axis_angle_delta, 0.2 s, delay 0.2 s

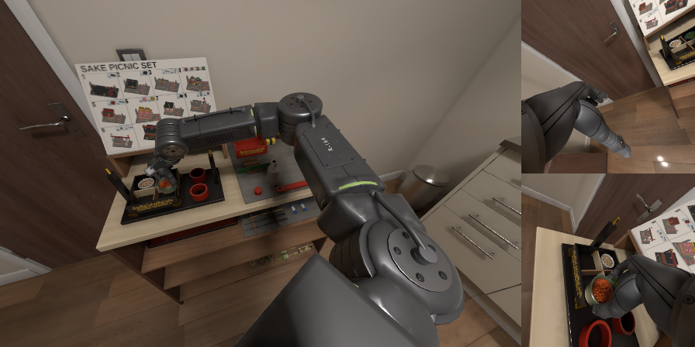R 594 -96 939, -1 0 -100, 94 35 -1, 31, tips 12 10 104, 12 69 105, 5 38 53, -8 35 47, -18 34 43. L 429 342 1162, 0 0 -100, -100 0 0, 81, tips 13 10 103, 18 -89 104, 3 -90 105, -11 -90 102, -24 -88 86. Base. Head -42 43. Camera 115 -55 1329, 54 -50 -68, -67 -74 0

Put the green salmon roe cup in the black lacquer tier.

right position: 6.2 7.5 -0.5; rotation: 0.31 -0.95 0.02 0.7; gripper: 1.6; thumb: 0.1 1.7 -0.2; index: 0.1 -1.6 -0.2; middle: 0.0 0.0 0.0; ring: 0.0 0.0 0.0; little: 0.0 0.0 0.0
left position: 0.0 0.1 0.0; rotation: -0.83 0.46 -0.31 0.1
base: 0.0 0.0 0.0
head: 0.1 0.0
